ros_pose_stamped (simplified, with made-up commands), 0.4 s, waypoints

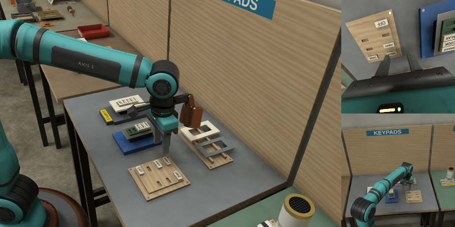R 408 -397 70, 0 1 -100, 29 96 1, 45. Camera -109 -909 670, 61 57 -55, 70 -72 4
pose: {position: {x: 0.4084, y: -0.3966, z: 0.0705}, orientation: {x: 0.148, y: 0.989, z: 0.004, w: 0.001}}
gripper: {position: 0.0447}

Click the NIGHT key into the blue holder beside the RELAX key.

pose: {position: {x: 0.4052, y: -0.4220, z: 0.0525}, orientation: {x: 0.146, y: 0.989, z: 0.001, w: 0.000}}
gripper: {position: 0.0455}
